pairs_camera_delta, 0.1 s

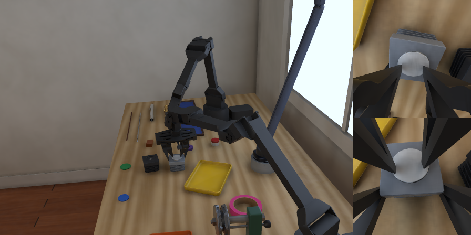R 0 161 1293, 8 96 -25, -100 8 -1, 59. L -1 141 1258, 2 76 65, -98 13 -12, 26. Camera 689, -6 -92 -40

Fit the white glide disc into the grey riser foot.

R: position x=+0 y=+0 z=+0 rotation rx=+0.0 ry=-0.1 rz=+0.0 grip=-5 | L: position x=+0 y=+0 z=-1 rotation rx=-0.1 ry=+0.0 rz=+0.0 grip=+6
